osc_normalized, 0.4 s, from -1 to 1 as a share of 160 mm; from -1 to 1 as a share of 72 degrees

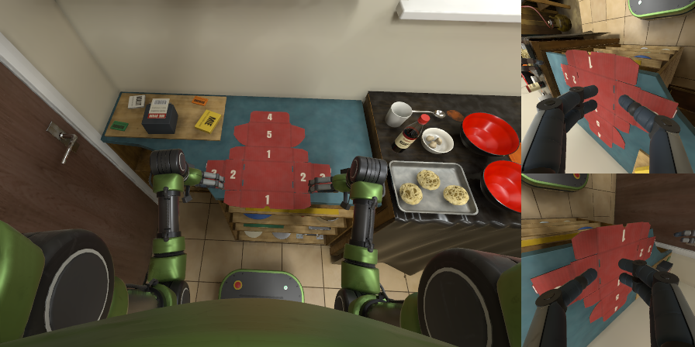R 442 -172 122, 14 64 -76, -11 77 63, 30, tips 0 -24 145, 12 23 147, -12 23 147. L 440 178 122, 13 -65 -75, 11 76 -64, 29, tips 0 24 145, 12 -22 146, -12 -22 146. Base. Head 3 63. Camera 94 8 899, 46 2 -89, 5 -100 0

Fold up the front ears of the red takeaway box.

[0.007, -0.014, -0.005, 0.000, 0.000, 0.000, 0.52, 0.000, 0.000, 0.000, 0.000, 0.000, 0.000, 0.000, 0.000, 0.000, 0.007, -0.014, 0.000, 0.000, 0.000, 0.000, 0.53, 0.000, 0.000, 0.000, 0.000, 0.000, 0.000, 0.000, 0.000, 0.000, 0.000, 0.000, 0.000, -0.011, -0.020]
